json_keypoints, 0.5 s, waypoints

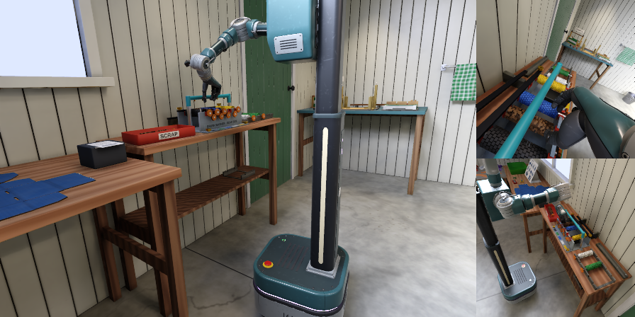R 537 -104 981, 29 -14 -94, -14 -98 11, 45, tips 15 17 124, 23 77 126, 6 77 125, -10 40 66, -22 39 60. Base. Camera -282 1073 1015, 47 -85 -25, -88 -48 -4
{"arm": {"points": [501.3, -87.0, 1094.0, 541.1, -72.3, 977.2, 532.2, -135.9, 984.0], "thumb": [15.4, 17.1, 124.3], "index": [23.5, 76.7, 125.5], "middle": [6.1, 76.5, 124.9], "ring": [-10.1, 40.0, 65.7], "little": [-21.6, 38.7, 59.6]}, "base": [0.0, 0.0, 0.000]}

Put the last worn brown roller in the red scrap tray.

{"arm": {"points": [520.9, -90.2, 1040.0, 560.2, -75.5, 923.0, 551.1, -139.1, 929.8], "thumb": [15.3, 17.2, 124.3], "index": [23.5, 76.5, 125.5], "ring": [-10.1, 40.0, 65.8], "little": [-21.4, 38.7, 59.6]}}
